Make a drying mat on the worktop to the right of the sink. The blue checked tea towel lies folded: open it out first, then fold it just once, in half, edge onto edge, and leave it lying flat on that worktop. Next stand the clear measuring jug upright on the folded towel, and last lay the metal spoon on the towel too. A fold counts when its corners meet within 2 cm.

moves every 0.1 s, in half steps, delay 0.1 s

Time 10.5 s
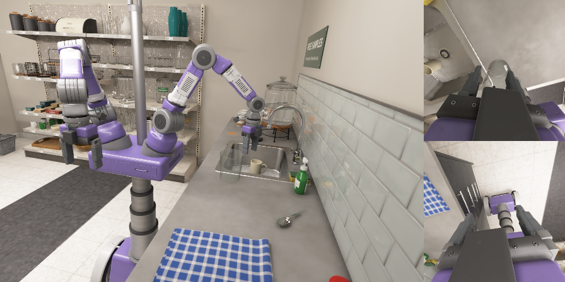C520 R403588417500600500402500522094e372504481 L553605504500600501431500427056e492500499

L557518412499440498500
L557524412500440500500
L556528411500438500500
L554532409499438498500e542554449
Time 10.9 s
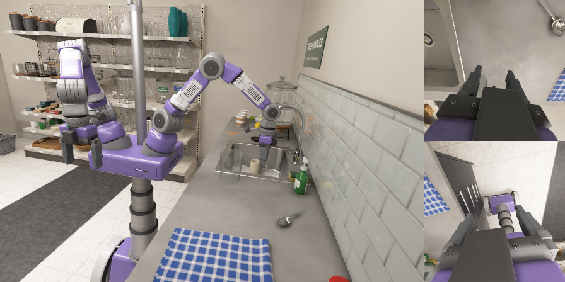C520 R403588417500600500402500522094e372504481 L566609484499600500471500404056e502508488

L554536409499440498500
L554538409499440498500
L554538409499440498500
L554538409500440500500
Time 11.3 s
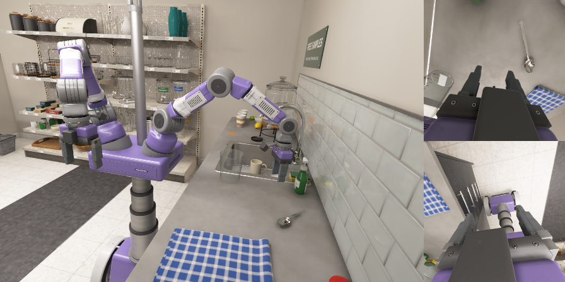C520 R403588417500600500402500522094e372504481 L579618461500600500523500403056e513527472

L554536409500442500500
L550534420499448498500
L541532434499456498500
L522528463499474498500
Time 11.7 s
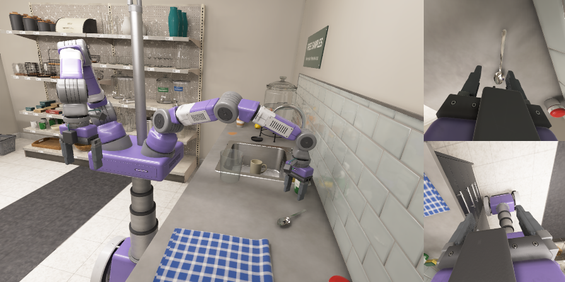C520 R403588417500600500402500522094e372504481 L589625444499600500555501417056e519544465

L509522488
hold
L501500502
hold
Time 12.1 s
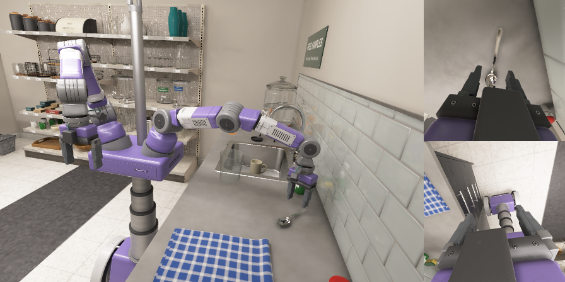C520 R403588417500600500402500522094e372504481 L591629441500600500561500421056e522553465

hold
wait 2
L500500503
hold
hold
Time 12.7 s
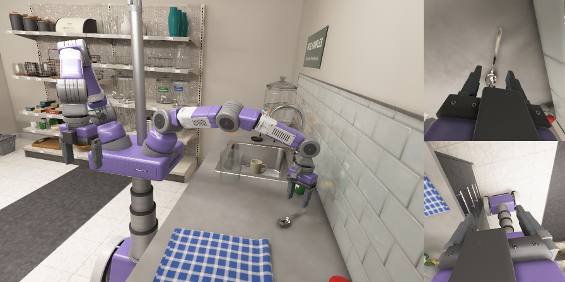C520 R403588417500600500402500522094e372504481 L590629442500600500561500421056e521552465

hold
L500532500500500500478
L498564501
L498572501500502500500
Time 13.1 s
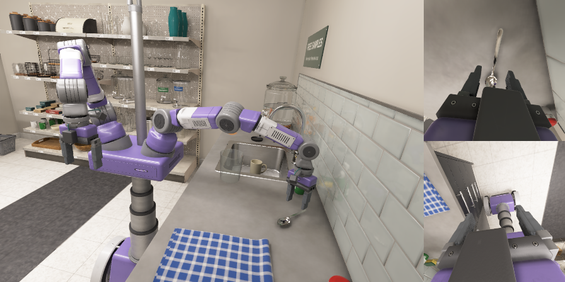C520 R403588417500600500402500522094e372504481 L590634442500600500561500421055e522554464

L500562500
L500548500
L498534501
L500518500
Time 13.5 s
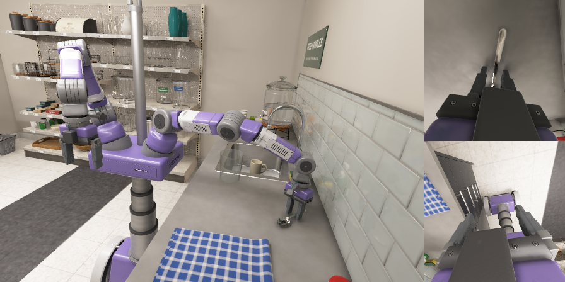C520 R403588417500600500402500522094e372504481 L590646442500600500560500420034e523562464

hold
hold
hold
L502502499500500500465
hold
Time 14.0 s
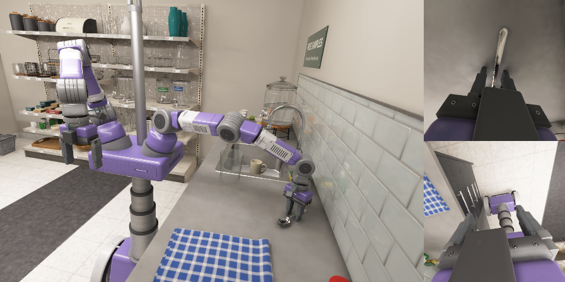C520 R403588417500600500402500522094e372504481 L590648442500600500560500420035e523563464

hold
hold
hold
hold
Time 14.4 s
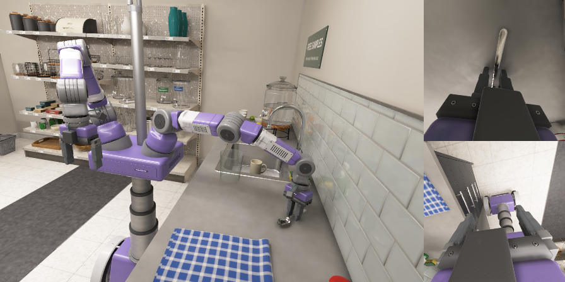C520 R403588417500600500402500522094e372504481 L590648442500600500561500420018e523563464

hold
hold
hold
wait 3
L497496502
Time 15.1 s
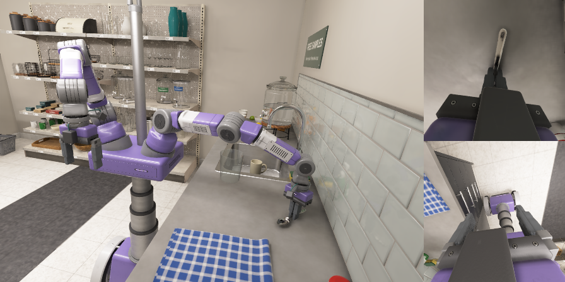C520 R403588417500600500402500522094e372504481 L590648442500600500561500420007e523563464

L495484506
L490472527500508500500
L480468563500520500500
L468474591500534500500
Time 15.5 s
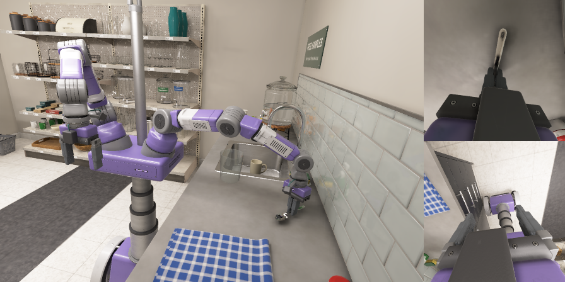C520 R403588416500600500402500522094e372504481 L588644447500600500557500418007e522557464

L463486608500550500500
L466496615501558502500
L470500617501558502500
L480502620501556502500
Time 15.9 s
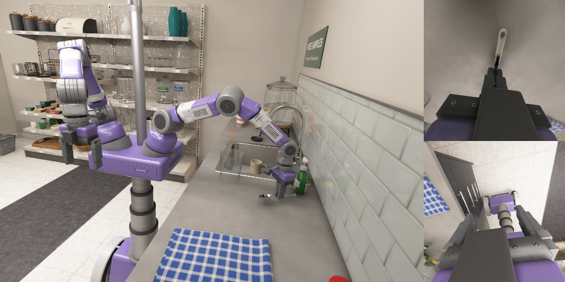C520 R403588417500600500402500522094e372504481 L581641470500600500522500402007e521539472

L490500620500554500500
L498506614500548500500
L503516605501536502500
L508524577501522502500
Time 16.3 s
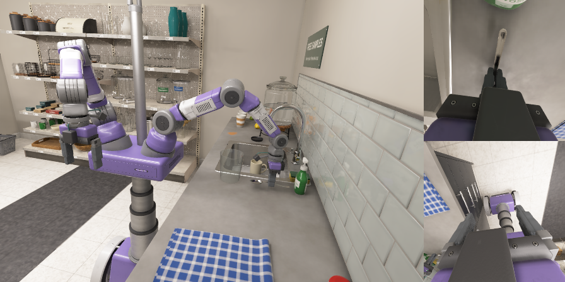C520 R403588417500600500402500522094e372504481 L579642496500600500484500401007e523533486

L506530538500510500500
L502526513
hold
hold
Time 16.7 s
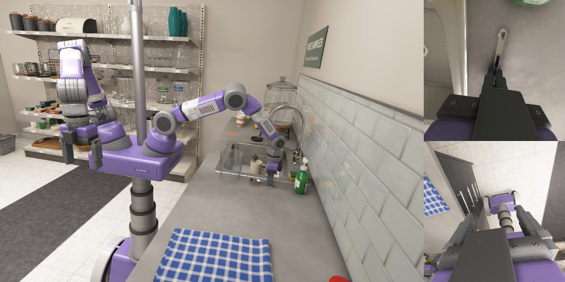C520 R403588417500600500402500522094e372504481 L580648504500600500477500403007e527538492

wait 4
L499502498
hold
hold
L499502498500500500537
hold
hold
hold
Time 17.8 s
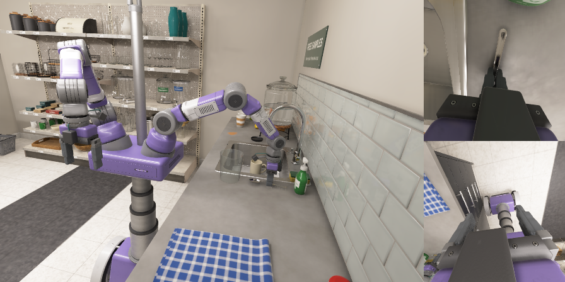C520 R403588417500600500402500522094e372504481 L580648504500600500478500403007e527537492

hold
L500502497
hold
hold
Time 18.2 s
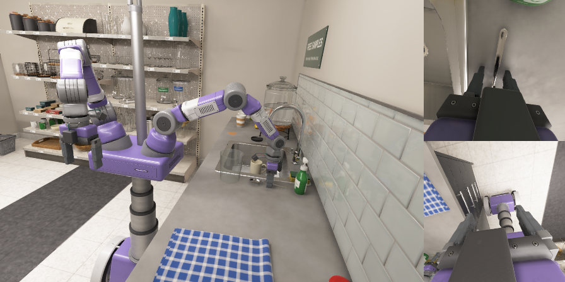C520 R403588417500600500402500522094e372504481 L580648504500600500478500403044e527538492

hold
hold
L502480499
L502440499
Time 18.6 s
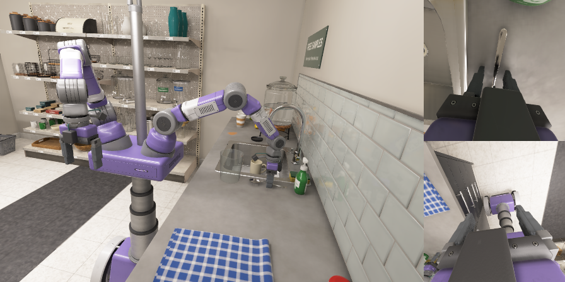C520 R403588417500600500402500522094e372504481 L580648504500600500478500403044e527538492

L494416492
L482418476
L464438449
L446460418500498500500
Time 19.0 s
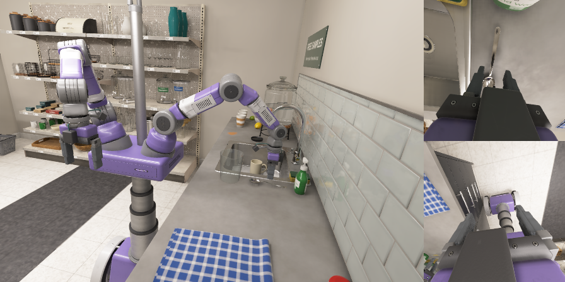C520 R403587417500600500402500522094e372504481 L578632501500600500478500403044e521527491

L432472399
L426478398501498502500
L421484402
L419492408500498500500
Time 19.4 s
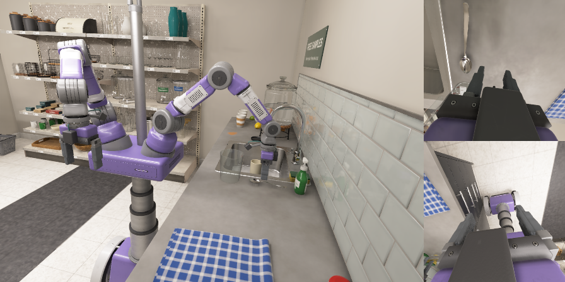C520 R403588417500600500402500522094e372504481 L564625481500600500479500402044e509516485

L416498411
L412504416
L408508421498498501500
L407510422
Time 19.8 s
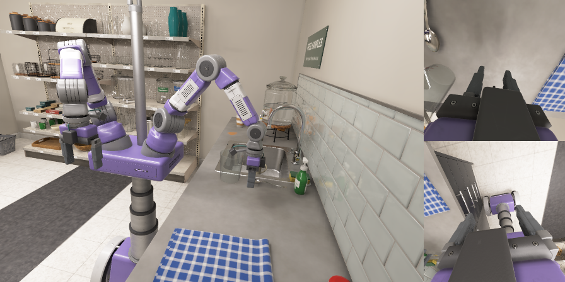C520 R403588417500600500402500522094e372504481 L545624461501600500480500402044e500509481

L407510422501498502500
L407512422
L405512424500498500500
L405512423
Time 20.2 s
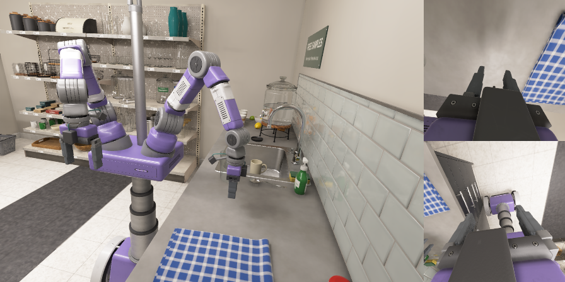C520 R403588417500600500402500522094e372504481 L525627444500600501481501402044e493508475

L407510422498498501500
L407510422498496501500
L407512422
L407512422
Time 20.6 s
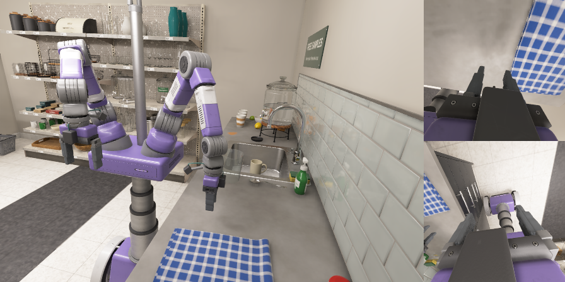C520 R403588417500600500402500522094e372504481 L504629427500600500483500402044e484509465

L410512427
L419512436500498500500
L444516455
L477520480
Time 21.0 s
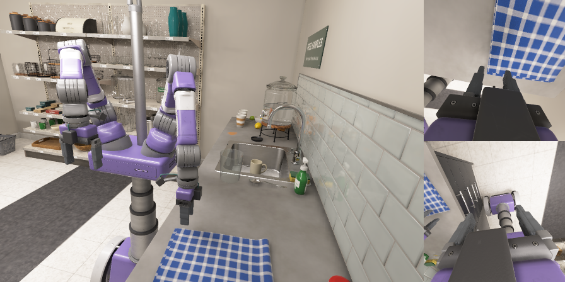C520 R403588417500600500402500522094e372504481 L484632411500600500484500401044e473513454

L498516497
hold
hold
L500500500
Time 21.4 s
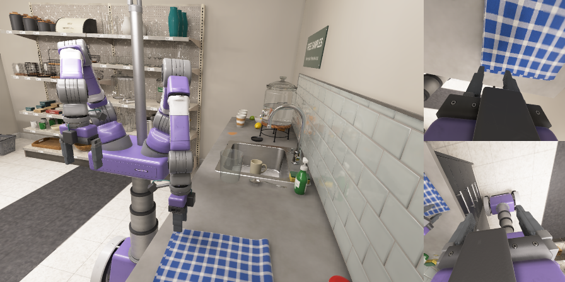C520 R403588417500600500402500522094e372504481 L481635408500600500484500401044e471515451

hold
L498518497
L495548494
L494558492
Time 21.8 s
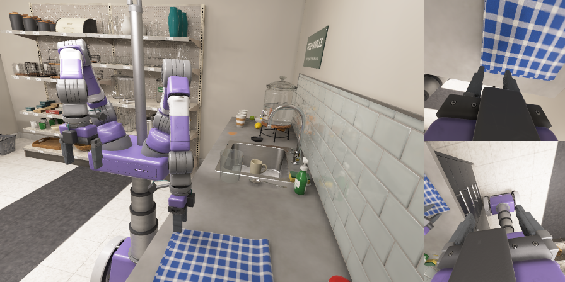C520 R403587417500600500402500522094e372504481 L481636408500600500484500401044e471516450

L498546494
L499526498
L501510502
hold
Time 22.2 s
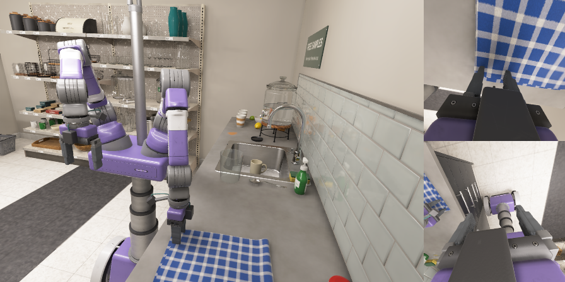C520 R403588417500600500402500522094e372504481 L480646407500600500484500401044e471523444

L500504500
hold
L500502500500500500490
L500502500500500500490
L500504500500500500490
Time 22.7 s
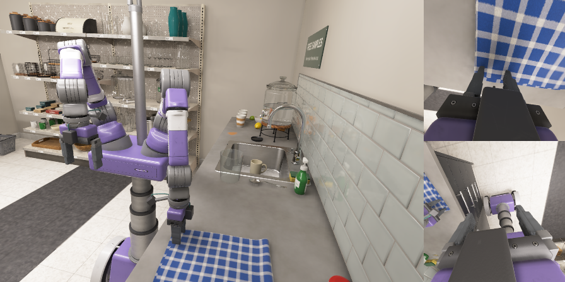C520 R403588417500600500402500522094e372504481 L480646407500600500484500401044e471523444

hold
L500502500500500500490
L501502502500500500490
L501504502500500500490
L500502500500500500490
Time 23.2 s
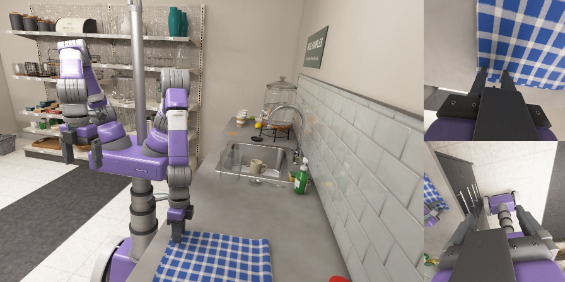C520 R403588417500600500402500522094e372504481 L480646407500600500484500401035e471523444

hold
L500504500500500500490
L500504500500500500490
L500502500500500500490
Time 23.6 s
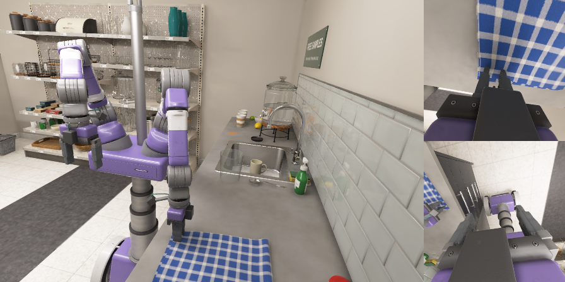C520 R403588417500600500402500522094e372504481 L480646407500600500484500401018e471523444

L500502500500500500492
L500502500500500500493
hold
L500502500500500500495
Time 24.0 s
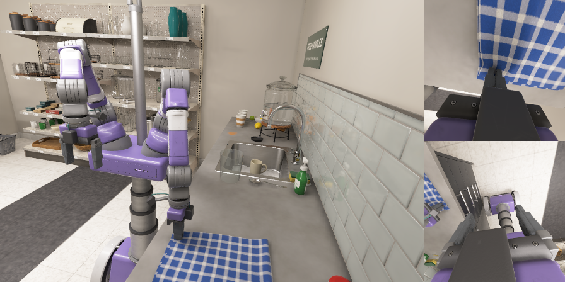C520 R403588417500600500402500522094e372504481 L480646407500600500484500401005e471523444

hold
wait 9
L503496500
L509486498
L513476498
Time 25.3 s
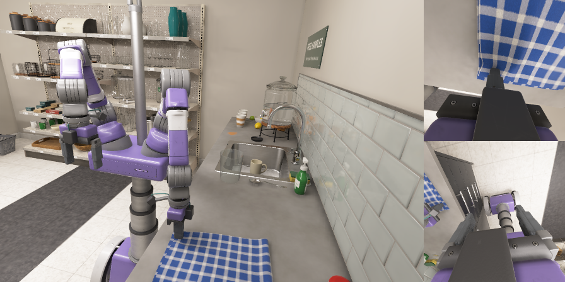C520 R403588417500600500402500522094e372504481 L480646407500600500484500401000e472523444

L515472496
L510478500
L504490499
hold
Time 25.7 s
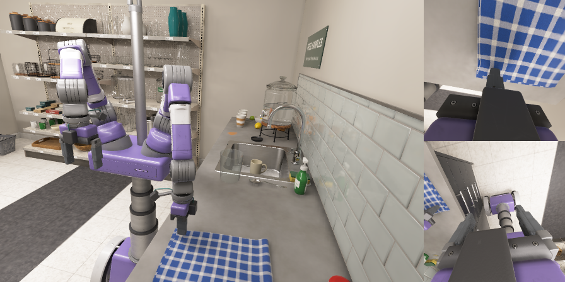C520 R403588417500600500402500522094e372504481 L483641406500600500484500401000e473520447

hold
hold
L490502503500500500540
L481504504500500500540
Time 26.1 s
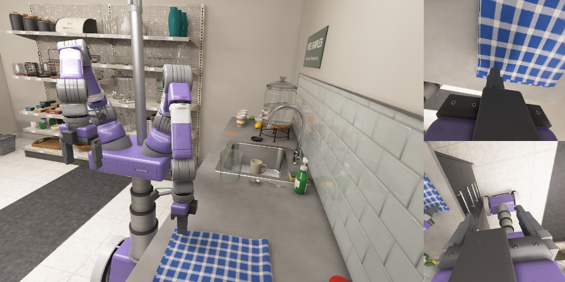C520 R403588417500600500402500522094e372504481 L483641406500600500484500401000e473520447

L484502502500500500540
L496500501500500500540
L500500500500500500527
hold
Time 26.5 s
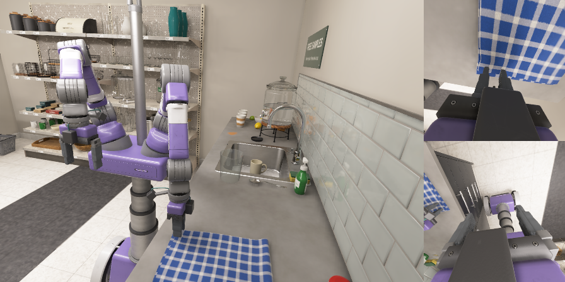C520 R403588417500600500402500522094e372504481 L480641407500600500484500401032e471519447

hold
hold
L500514500
L500528500
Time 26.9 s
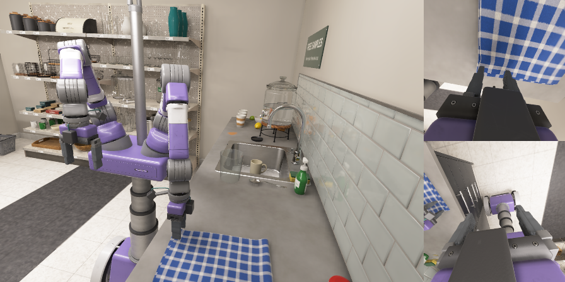C520 R403588417500600500402500522094e372504481 L480641407500600500484500401045e471519447

L500528500
L500518500
L500508500
hold
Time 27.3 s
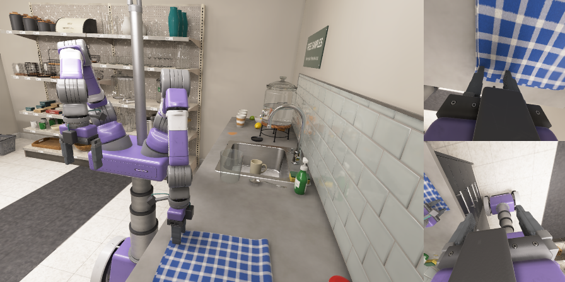C520 R403588417500600500402500522094e372504481 L480646407500600500484500401045e471523444

hold
hold
L500504500500500500490
L500504500500500500490
L502504499500500500490
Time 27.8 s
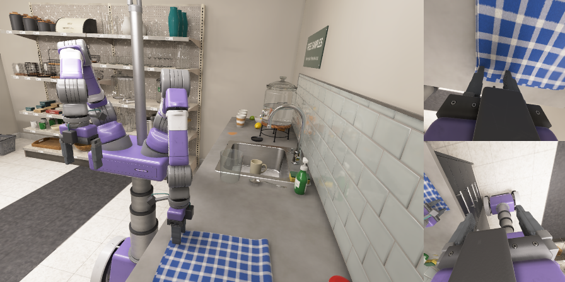C520 R403588417500600500402500522094e372504481 L480646407500600500484500401045e471523444

hold
L500504500500500500490
L500504500500500500490
L501504502501500502490
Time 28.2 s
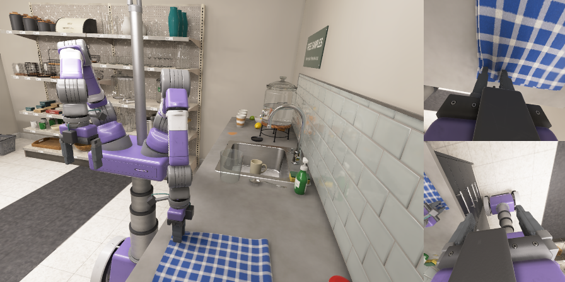C520 R403588417500600500402500522094e372504481 L480646406500600500484500401026e471523444

L501504502501500502490
L500504500500500500492
L500504500500500500492
hold
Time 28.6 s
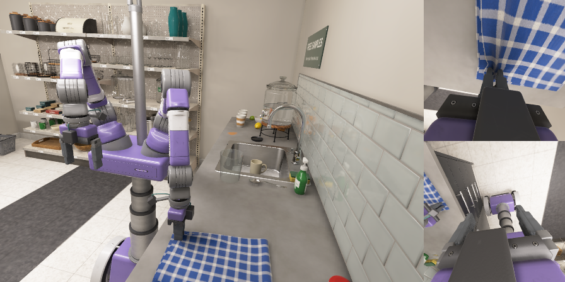C520 R403588417500600500402500522094e372504481 L480646406500600500484500401009e472523444

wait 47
L503498500
L508486501
L513476500502500499495
L513472498
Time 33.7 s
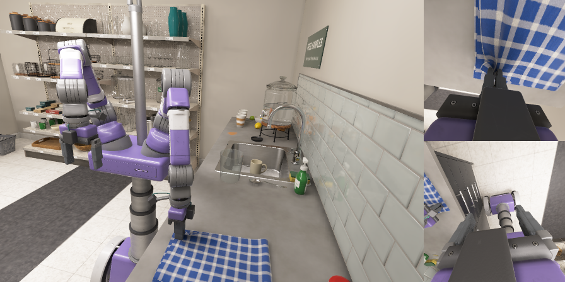C520 R403588417500600500402500522094e372504481 L481645406499600500484500401007e472522445

L510478497
L504490499
hold
hold
